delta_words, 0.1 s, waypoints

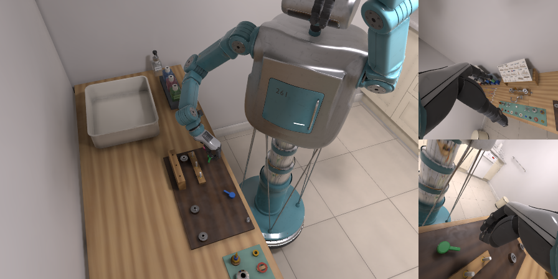R 15 1024 815, 6 100 -4, 81 -7 -58, 3, tips 16 35 124, 24 53 125, 7 53 125. L 214 266 556, -9 98 -16, 46 19 87, 96, tips 15 12 123, 21 -106 124, 4 -106 125. Base. Camera 1133, 0 75 66, 100 0 0

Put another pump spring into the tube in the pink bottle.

R left 31 up 24 away 76 tipaway 0 close 3t500509497i499496498m499494497 L right 1 tipright 1 B501500500
